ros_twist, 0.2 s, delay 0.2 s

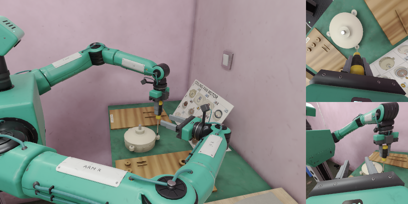R 591 -163 262, -42 91 -3, 91 42 0, 50. L 668 45 193, -1 0 -100, 90 43 -1, 29. Base. Camera 207 -744 651, 43 80 -41, 88 -47 2

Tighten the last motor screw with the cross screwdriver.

right_twist: {linear: {x: 0.000, y: 0.000, z: 0.000}, angular: {x: 0.00, y: 0.00, z: 0.00}}
right_gripper: {position: 0.050}
left_twist: {linear: {x: -0.002, y: -0.001, z: -0.003}, angular: {x: 0.04, y: -0.04, z: 2.05}}
left_gripper: {position: 0.019}
cmd_vel: {linear: {x: 0.000, y: 0.000}, angular: {z: 0.00}}
